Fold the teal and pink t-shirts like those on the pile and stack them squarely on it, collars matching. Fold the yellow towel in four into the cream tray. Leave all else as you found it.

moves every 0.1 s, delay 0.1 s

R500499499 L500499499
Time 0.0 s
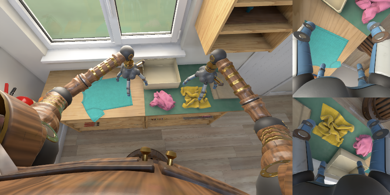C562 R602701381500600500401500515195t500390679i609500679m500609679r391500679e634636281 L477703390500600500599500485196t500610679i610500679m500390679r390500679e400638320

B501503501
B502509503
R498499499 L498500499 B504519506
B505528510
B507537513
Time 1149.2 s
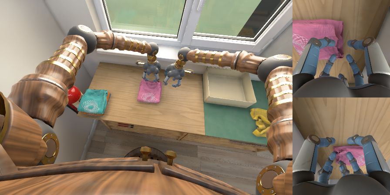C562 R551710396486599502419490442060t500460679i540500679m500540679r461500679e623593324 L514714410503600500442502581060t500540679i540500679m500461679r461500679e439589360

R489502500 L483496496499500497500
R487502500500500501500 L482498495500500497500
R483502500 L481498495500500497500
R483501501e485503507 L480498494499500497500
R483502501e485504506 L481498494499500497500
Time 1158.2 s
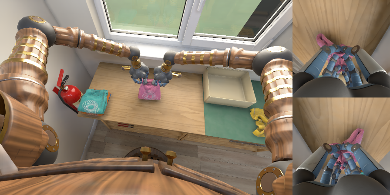C562 R527701387485599509419493442008t500492678i509501678m499520676r482503678e618587329 L497701391516599503443507582009t500510679i512499680m500482679r484498679e404575354

R492468484498499500500 L492469484498500501500
R486469484498500501500 L486469484
R482470485498500501500 L482470485498500501500
R478473485498500501500e496496503 L478473485498500501500e482479491
R476478485498500501500e488491508 L477477485498500501500e482480490
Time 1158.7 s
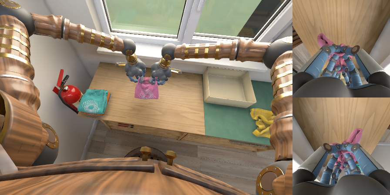C562 R521684379484599507419491442008t500492678i509501678m499520676r482503678e620578330 L490685383515599502442507581009t500510679i512499680m500482679r484498679e395562351

R475483486 L476482486e483486489
R474485487499499501500 L474486487499500501500e482486488
R472488487499499502500 L472488488499500502500e481488487
R470488488500500502500 L470488488e480489485
R468490487500500502500 L468490487499500502500e479489483
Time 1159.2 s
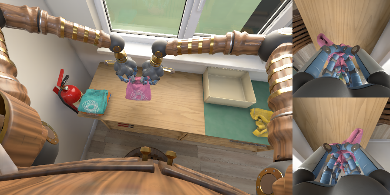C562 R507675372482598505420488441008t500492678i509501678m499520676r482503678e613574334 L476675376513599500442507581009t500510679i512499680m500482679r484498679e383552344

R466490488500500502500 L466490489e480488482
R465492489499500502500 L466492489499501502500e480490482
R465493490 L465493489e479490480
R466495490500500502500 L465495490499500502500e480491480
R466496490 L465496490e482492480
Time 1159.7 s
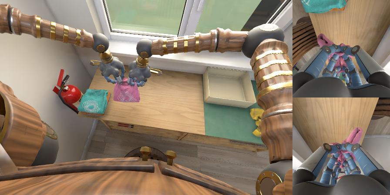C562 R487671366480598504420486442008t500492678i509501678m499520676r482503678e600574340 L457671370510599499442507582009t500510679i512499680m500482679r484498679e371544332

R466496490500500502500 L466496490500500502500e482492479
R467497489500500502500 L467497490500500502500e484493480
R467498490501500502500 L467498490r538502472e484494479
R466498491501500502500 L467498491500500502500e486494480
R466498491 L466498492e487494480
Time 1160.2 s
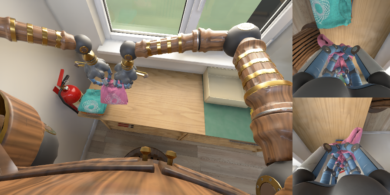C562 R468669361477597504420483442008t500492678i509501678m499520676r482503678e585576343 L438669365508600499442505581009t500510679i512499680m500482679r484498679e360539319

R466498492501500502500 L466498492500500502500e488493480
R466498492 L466498492e487496479
R467499492500500502500 L466498491500500502500
R467499491500500502500 L466499491500500502500e482509473
R467500490501500502500 L467500491500500502500e482514472
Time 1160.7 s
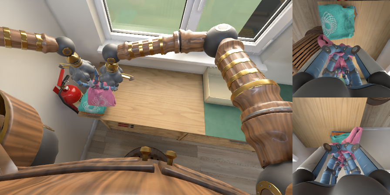C562 R449669357475597504421482442008t500492678i509501678m499520676r482503678e568578344 L418669362505600499442504581009t500510679i512499680m500482679r484498679e353535306

R467500490501500502500 L467501490500500502500e487506476
R468502489 L468502489501500502500e491500479
R472505490501500502500 L472505490501500502500e494501485
R475507490 L475507491500500503500
R481507492 L481507493
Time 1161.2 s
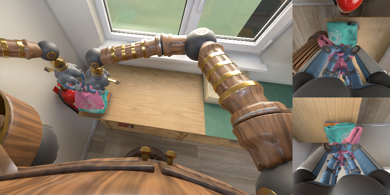C562 R431670353472596505421480441008t500492678i509501678m499520676r482503678e553581343 L400670357502600500442501581009t500510679i512499680m500482679r484498679e346537292

R486506494500500501500 L486505493
R493502497 L493502495500500501500
hold
hold
hold
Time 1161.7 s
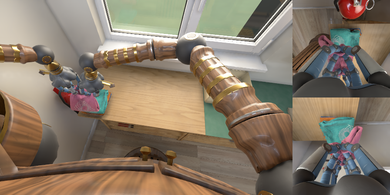C562 R424673351471596505422480441008t500492678i509501678m499520676r482503678e546583342 L393673355500600500442500581009t500510679i512499680m500482679r484498679e345538289

L501499499
hold
hold
R501499498 L501499499
hold
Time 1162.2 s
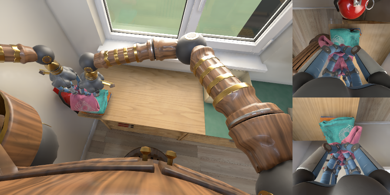C562 R424673351471596505422479441008t500492678i509501678m499520676r482503678e546583342 L393673355500600500442500582009t500510679i512499680m500482679r484498679e345538289

L502499499
hold
hold
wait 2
R501502501 L500502501
R500505503 L500505503
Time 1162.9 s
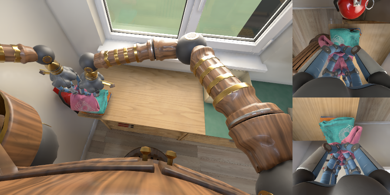C562 R424674351471596505422479441008t500492678i509501678m499520676r482503678e546584342 L393674355500600500442500581009t500510679i512499680m500482679r484498679e345539289

R500508505e494503498 L500508505
R500510506 L500510506
R500512507 L500512507
R501514506 L500514506
R501515506 L501515505501500500500
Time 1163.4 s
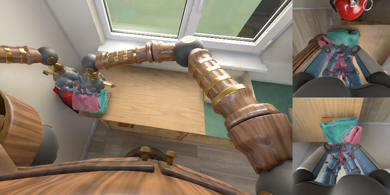C562 R423680354471596505422479442008t500492678i509501678m499520676r482503678e545586341 L393680359500600499442500581009t500510679i512499680m500482679r484498679e345543292

R501515504 L501515505e501514508
R501516503 L501515504e503512511
R501516503 L501515503e503516510
R502515505501500500500 L501515504e502518508
R502514506502500500500 L502514506501500500500e502516508
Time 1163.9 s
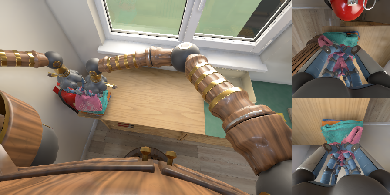C562 R423689358471596505422479441008t500492678i509501678m499520676r482503678e543591339 L393689362500600500442500581009t500510679i512499680m500482679r484498679e346550296

R502513508 L502513508502500500500e503515509
R503513509502500500500 L503513509502500500500
R503513510502501500500 L503512510502500500500
R503512510502501500500 L503512510502500500500
R503512509e492505496 L502513509502500500500e501524502
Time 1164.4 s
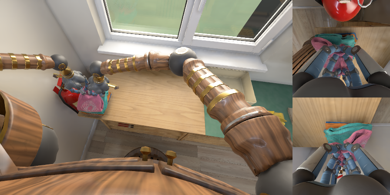C562 R424697363472596508421481441008t500492678i509501678m499520676r482503678e541595337 L394697368500600503442498582009t500510679i512499680m500482679r484498679e347558300

R502513509502500500500 L502513509e499530497
R502513508 L502513508502499500500e501526500
R502513508 L502513508e504518506
R503512507 L502512507e505516507
R503512505 L503511505e505515507
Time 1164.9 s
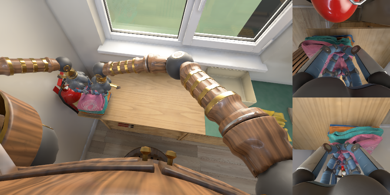C562 R425706369472596509421483441008t500492678i509501678m499520676r482503678e538600335 L394706373501600505442497581009t500510679i512499680m500482679r484498679e348571301

R502509503 L502509503e504510506
R501506502 L501507502
R501502500501500500500
hold
hold
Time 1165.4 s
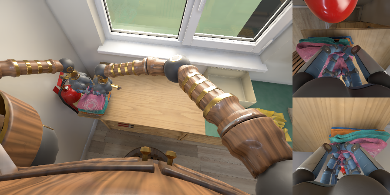C562 R425709371472596510421483441008t500492678i509501678m499520676r482503678e537602334 L395709375501600505441496581009t500510679i512499680m500482679r484498679e349574303

hold
R501499499
hold
L502499499
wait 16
R502499497m501470480r535497475 L500499499
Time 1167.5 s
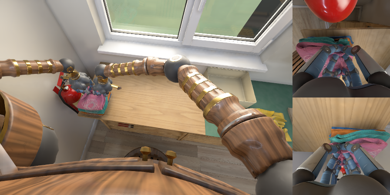C562 R425709371472596510421483441008t500492678i509501678m499520676r482503678e537602334 L395709375501600505441496581009t500510679i512499680m500482679r484498679e349574303

R502500496t500513489i477499482m501479486r525497483 L499500499t500484488i474501480m500526482r527502481
R502501496t500488500i505499495m501500497r501497495 L499501498t500511499i501501494m500501495r501502494
R503501495t500472501i520499499m501517502r482497500 L499501498t500528502i525501500m500482500r480502499
R503500495t500472502i529500502m500521504r478499502 L499500498t500529502i528500501m499477502r475501501
R503500496t500478501i530501504m500519504r478500503 L499500498t500520500i526499502m499476503r474500502
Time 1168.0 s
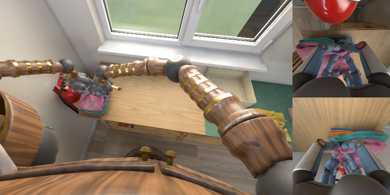C562 R426710369472596510421483441045t500468679i526500676m500533677r469500678e538602334 L394710375501600505441496581046t500534680i530501678m500469678r469500678e349574302

R503499497t500492500i516500502m500508501r490500501 Lt500506498i511499500m500490501r489500501
R503499497i505500501m500502500r498500500 L499499499t500500499i502500500m500498500r498500500
R503499498t500501500i499500500m500499500
R503499498 L499499499r502500500
R503498499r501500500 L499499499i499500500m500501500
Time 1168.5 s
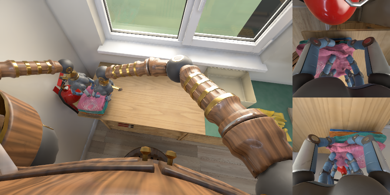C562 R427710368472596510421483441061t500460679i540500679m500540679r460500679e540602334 L393710375501600505441496581061t500540679i540500679m500460679r459500678e348574302

R504498499 L499499499
hold
R503499498 L499499499
R503499498
R503499498 L499499499
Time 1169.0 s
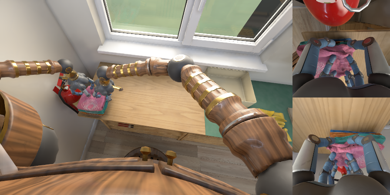C562 R428710369472596510421483441060t500460679i540500679m500540679r460500679e541602335 L392710375501600505441496581060t500540679i540500679m500460679r460500678e348574302

R503498498 L499498499
R503498498 L499498499
R503499498 L499499499
R503499498 L499499499
hold
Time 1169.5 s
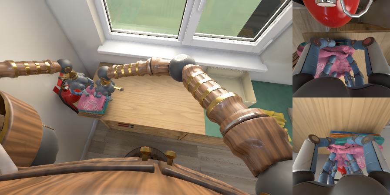C562 R429710368472596510421483441060t500460679i540500679m500540679r460500679e542602335 L391710375501600505441496581060t500540679i540500679m500460679r460500678e348574301

R502498499 L500499499
R502499499
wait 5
R502498498
hold
hold
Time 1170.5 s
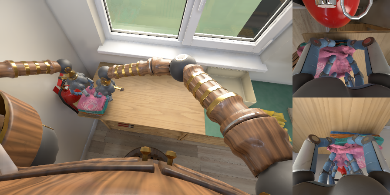C562 R430709368472596510421483441060t500460679i540500679m500540679r460500679e543602335 L391710375501600505441496581060t500540679i540500679m500460679r460500678e348574301

hold
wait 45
R508496498 L498493499
R515491496e513494505 L497486500
R516479496e516487508 L498477500
R514469497e515483509 L502469499
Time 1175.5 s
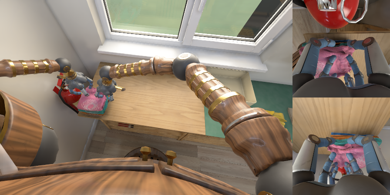C562 R434707367472595510421483441060t500460679i540500679m500540679r460500679e549599338 L390706375501600505441496581060t500540679i540500679m500460679r460500678e347570300

R516465498499500499500e516482508 L509466498499500500500
R519467498498500498500e516483507 L514468498498501500500
R514479499e509490504 L511480499
Re500498501 L505493499
hold
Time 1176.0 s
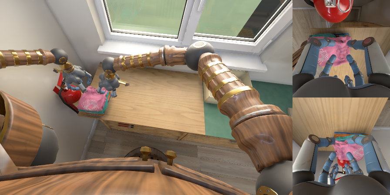C562 R441692367473596509421483441060t500460679i540500679m500540679r460500679e557592341 L393692375500600504442497582060t500540679i540500679m500460679r460500678e346562301

R499499499499500500500
hold
R502499498
hold
hold
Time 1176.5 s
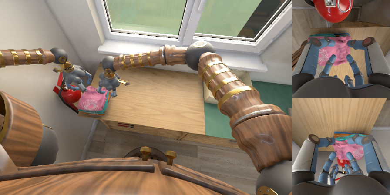C562 R441692367473596508421483442060t500460679i540500679m500540679r460500679e557592341 L394692375501600503442498581060t500540679i540500679m500460679r460500678e347561300

R515487500499499499500t500506500i495500500m500495500r505500500 L518487499499500501500t500495500i495500500m500505500r504500500
R529476501497499498500t500510500i490500500m500490500r510500500 L535476499498500501500t500490500i490500500m500510500r510500500
R537476502497500498500t500506498i491500497m500491497r509500497e527484505 L541476498498500501500t500495498i491500497m500508497r508500497e512489522
R538483500498500498500t500501500i499500500m500499500r501500500e527486503 L540483497498500500500t500499500i499500500m500501500r501500500e513493520
R538486498499500497500t500502501i498500501m500498501r502500501e527489502 L537487497498500499500t500498501i498500501m500502501r502500501e510498520
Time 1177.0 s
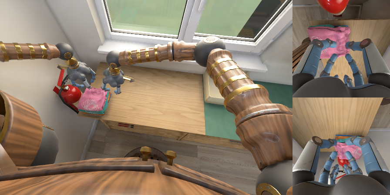C562 R453684368476597505421483442043t500468678i531500677m500531677r469500677e570585343 L407684375499600501442499581044t500532678i531500677m500469677r468500677e351556308

R538489497499500497500t500509497i489500496m500488496r511500496e528491500 L535489497t500498501r501500502e511501517
R540490496499500497500t500501500i500500501m500499500r501500500e531491499 L534490496500500498500t500497500r503500500e510502516
R542491496t500502499i497500499m500497499r503500499e533491497 L535492496t500491497i487500495m500512495r512500495e512502516
R544492495499500498500t500508497i489500495m500489495r511500495e533491496 L537492496t500499500i499500500m500501500r502500500
R546493495499500497500t500501500i498500500m500498500r501500500 L538492496500500499500
